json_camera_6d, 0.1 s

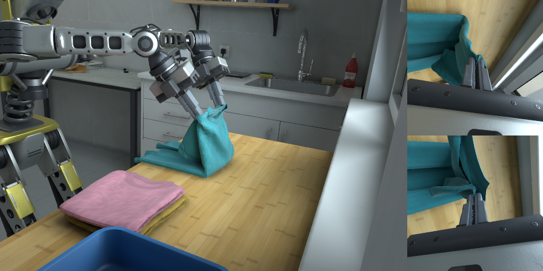R -17 -56 875, 56 76 31, 79 -38 -49, 2. L 45 -93 1003, 31 92 -22, 79 -38 -48, 4. Base. Camera 386, 6 -95 -31
{"right": {"position": [-0.017, -0.056, 0.875], "rotation": [0.253, -0.521, 0.815, 0.787, -0.379, -0.487], "gripper": 0.002}, "left": {"position": [0.045, -0.093, 1.003], "rotation": [0.531, 0.024, 0.847, 0.788, -0.381, -0.484], "gripper": 0.004}, "base": [0.000, 0.000, 0.000]}

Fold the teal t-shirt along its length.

{"right": {"position": [-0.017, -0.056, 0.875], "rotation": [0.253, -0.521, 0.815, 0.786, -0.380, -0.487], "gripper": 0.000}, "left": {"position": [0.046, -0.094, 1.003], "rotation": [0.532, 0.024, 0.846, 0.787, -0.382, -0.484], "gripper": 0.000}, "base": [0.000, 0.000, 0.000]}
